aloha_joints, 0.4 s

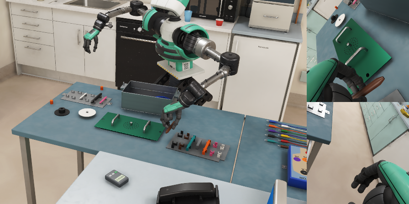R joints 45 97 -38 125 83 -52 20, 449 -330 972, -1 1 -100, 97 26 0, 25, tips 15 27 125, 24 67 126, 6 66 125, -10 40 66, -21 39 60. L joints 115 100 -111 76 121 -70 -82, 392 604 910, 8 12 -99, -65 76 4, 9, tips 15 -34 124, 24 -57 125, 6 -59 125, -10 -43 56, -22 -42 51. Torso joints 236. Base. Camera 1170 1825 1750, -43 -78 -45, -89 46 6
[2.009, 1.742, -1.940, 1.328, 2.109, -1.219, -1.439, 0.09, 0.015, -0.034, 0.124, 0.024, -0.057, 0.125, 0.006, -0.059, 0.125, -0.010, -0.043, 0.056, -0.022, -0.042, 0.051, 0.789, 1.699, -0.656, 2.184, 1.456, -0.900, 0.350, 0.26, 0.015, 0.027, 0.125, 0.024, 0.067, 0.126, 0.006, 0.066, 0.125, -0.010, 0.040, 0.066, -0.021, 0.039, 0.060, 0.236, 0.000, 0.000, 0.000]

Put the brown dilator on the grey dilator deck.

[1.969, 1.678, -1.975, 1.042, 2.212, -1.306, -1.676, 0.00, 0.016, -0.046, 0.120, 0.023, -0.052, 0.123, 0.006, -0.054, 0.123, -0.010, -0.043, 0.056, -0.022, -0.041, 0.051, 0.789, 1.700, -0.656, 2.183, 1.456, -0.899, 0.349, 0.26, 0.015, 0.026, 0.125, 0.024, 0.068, 0.126, 0.006, 0.066, 0.125, -0.010, 0.040, 0.066, -0.021, 0.039, 0.060, 0.236, 0.000, 0.000, 0.000]
